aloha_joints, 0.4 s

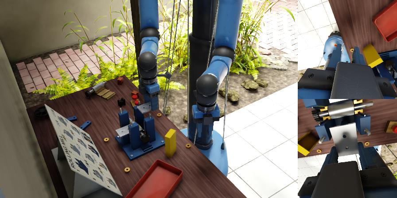R joints -36 11 93 0 -104 59, 421 29 977, 0 -1 -100, -39 -92 1, 51. L joints 15 6 100 0 -106 25, 458 317 981, 0 0 -100, 64 -77 0, 30. Torso joints 845. Base. Camera 1221 696 1778, -61 -52 -60, -60 79 -7
[0.263, 0.104, 1.748, 0.002, -1.847, 0.434, 0.32, -0.622, 0.186, 1.629, -0.003, -1.819, 1.022, 0.54, 0.845, 0.000, 0.000, 0.000]

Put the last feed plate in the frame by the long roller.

[0.264, 0.104, 1.748, 0.002, -1.847, 0.433, 0.32, -0.626, 0.180, 1.457, -0.001, -1.637, 1.026, 0.44, 0.845, 0.000, 0.000, 0.000]
